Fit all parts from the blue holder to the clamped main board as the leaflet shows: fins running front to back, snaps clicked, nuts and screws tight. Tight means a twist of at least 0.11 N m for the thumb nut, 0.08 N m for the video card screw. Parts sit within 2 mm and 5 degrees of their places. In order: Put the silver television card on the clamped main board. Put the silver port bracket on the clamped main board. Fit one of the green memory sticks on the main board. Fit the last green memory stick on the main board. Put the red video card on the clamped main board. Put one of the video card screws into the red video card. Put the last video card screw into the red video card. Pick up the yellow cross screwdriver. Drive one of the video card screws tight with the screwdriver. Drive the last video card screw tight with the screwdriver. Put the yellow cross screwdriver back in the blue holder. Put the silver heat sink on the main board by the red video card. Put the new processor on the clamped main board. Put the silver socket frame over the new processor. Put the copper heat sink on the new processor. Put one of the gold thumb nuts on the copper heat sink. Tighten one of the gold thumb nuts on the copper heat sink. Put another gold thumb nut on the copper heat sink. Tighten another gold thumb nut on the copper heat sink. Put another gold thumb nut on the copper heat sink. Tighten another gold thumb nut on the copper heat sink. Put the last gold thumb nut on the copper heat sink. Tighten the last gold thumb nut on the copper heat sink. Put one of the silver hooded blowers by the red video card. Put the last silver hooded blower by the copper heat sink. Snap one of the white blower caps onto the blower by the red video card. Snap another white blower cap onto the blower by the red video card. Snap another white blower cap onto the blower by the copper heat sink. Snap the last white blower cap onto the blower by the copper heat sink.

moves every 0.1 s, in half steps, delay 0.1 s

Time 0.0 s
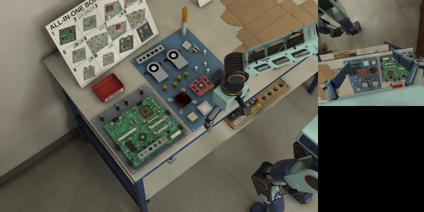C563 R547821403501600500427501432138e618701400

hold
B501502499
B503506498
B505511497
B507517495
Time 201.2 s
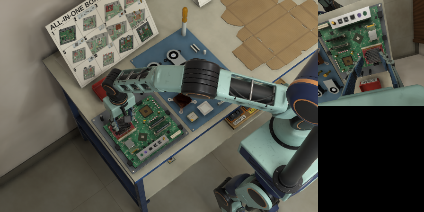C563 R462866420501600499420500440058e521743389

R603494519
R609498520
R609500520
R607500518
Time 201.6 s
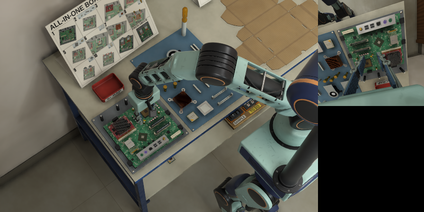C563 R484864424500600499420500440043e530730392

R607500518
R609500520e539464521
R606502519
R603506519
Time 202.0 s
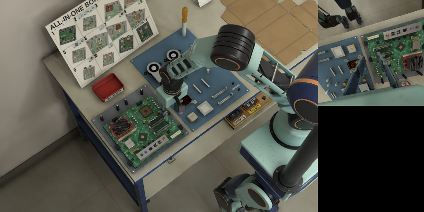C563 R507865428500600499420499439043e539720397

R593512516
R564528511
R536540508
R515534503
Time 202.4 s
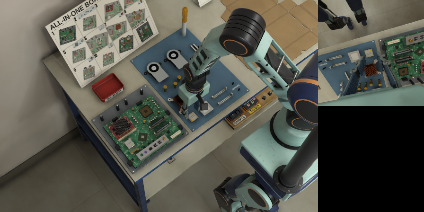C563 R524869431500600499420499439043e545717406

R506520501502498499500
R502510499
R502506499
hold
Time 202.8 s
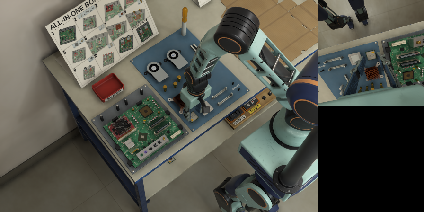C563 R526873431501600499421500439043e543720410

R498500501
hold
hold
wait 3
R500514500
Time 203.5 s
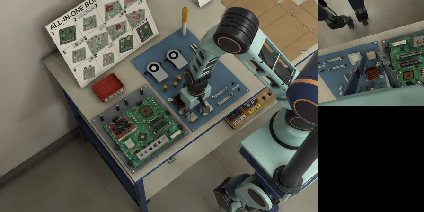C563 R526873431501600499421500439043e542720410

R500528497
R499526498
R500516500
R502506499497500500500
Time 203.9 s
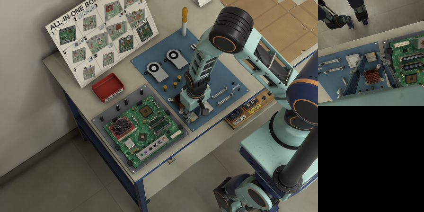C563 R525878431501600500421500439043e540723413

R500502500
hold
R500500500501500502490
hold
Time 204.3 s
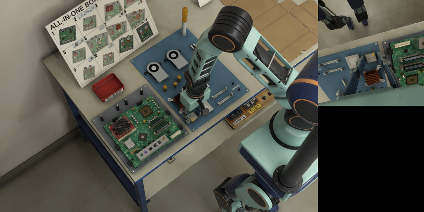C563 R525878431501600498421500439043e540724414

hold
hold
hold
R500500500500500500494
hold
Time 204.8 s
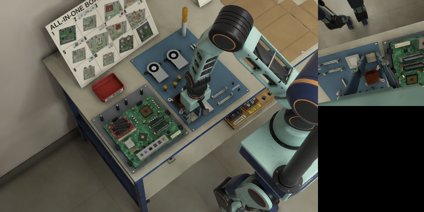C563 R525878431500600499421499439037e540724415

hold
R500482500
R497464500
R490444500
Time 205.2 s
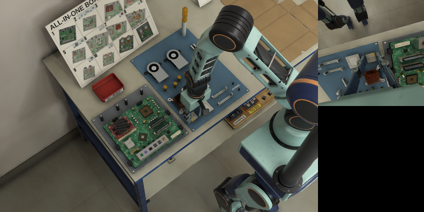C563 R525877431500600499421499439036e541723414

R478438501
R449452506
R420472511
R401488513
